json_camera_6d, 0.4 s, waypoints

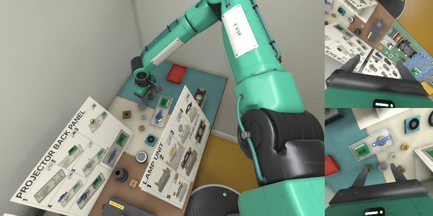R -73 -55 879, 7 50 86, -54 75 -39, 70. L -236 269 300, 6 50 86, 8 86 -51, 110. Base. Camera 853, -6 -50 -86
{"right": {"position": [-0.073, -0.055, 0.879], "rotation": [0.839, 0.439, -0.321, -0.539, 0.747, -0.389], "gripper": 0.070}, "left": {"position": [-0.236, 0.269, 0.300], "rotation": [0.995, -0.101, -0.010, 0.082, 0.859, -0.506], "gripper": 0.110}, "base": [0.000, 0.000, 0.000]}

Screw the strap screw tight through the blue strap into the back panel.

{"done": true}
